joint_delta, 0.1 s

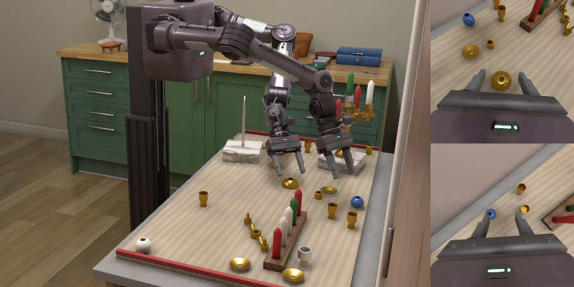R joints 95 20 -127 62 -54 -11 -9, 696 -256 131, 43 -29 -86, -56 -83 -1, 57. L joints 83 3 -127 83 -11 -24 -69, 515 -159 66, 45 -54 -71, -77 -64 -1, 74. Torso joints 756. Base. Camera 835 -1698 729, -34 88 -34, 93 36 1

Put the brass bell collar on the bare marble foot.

R500500500499500500500500 L495501495494514507491500 B500500500
